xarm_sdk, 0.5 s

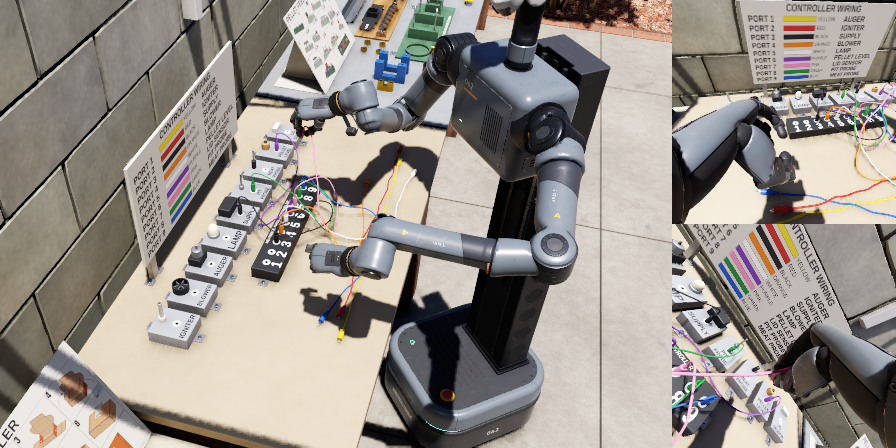R 470 -315 231, 9 -43 -90, 87 -41 28, 2, tips 17 35 124, 24 54 126, 6 54 125, -14 42 56. L 577 110 167, -28 -53 -80, -85 52 -5, 10, tips 17 -28 108, 26 -65 109, 6 -44 75, -13 -40 67. Base. Camera 1090 1214 1361, -32 -67 -66, -91 41 3
right.set_servo_cartesian([469.8, -314.7, 230.9, 162.6, 19.3, 58.6])
right.set_gripper_position(22)
right.move_thumb(16.7, 34.8, 123.7)
right.move_index(24.1, 54.0, 125.7)
right.move_middle(5.6, 53.6, 125.0)
right.move_ring(-13.5, 42.5, 56.4)
left.set_servo_cartesian([577.1, 109.6, 167.0, -176.4, -36.4, -123.8])
left.set_gripper_position(86)
left.move_thumb(17.2, -28.1, 107.9)
left.move_index(25.6, -64.6, 108.9)
left.move_middle(5.6, -44.1, 74.8)
left.move_ring(-13.1, -40.3, 66.5)
base.move(0.0, 0.0, 0.0)

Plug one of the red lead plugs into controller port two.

right.set_servo_cartesian([454.0, -397.9, 220.3, 164.4, 12.8, 38.6])
right.set_gripper_position(0)
right.move_thumb(18.9, 54.8, 116.7)
right.move_index(23.1, 42.1, 121.3)
right.move_middle(5.6, 43.8, 120.2)
right.move_ring(-13.3, 41.7, 56.8)
left.set_servo_cartesian([576.0, 134.5, 130.3, -179.0, -21.7, -118.4])
left.set_gripper_position(88)
left.move_thumb(17.3, -28.1, 107.9)
left.move_index(25.9, -64.6, 108.9)
left.move_middle(5.6, -43.7, 74.3)
left.move_ring(-13.3, -40.3, 66.6)
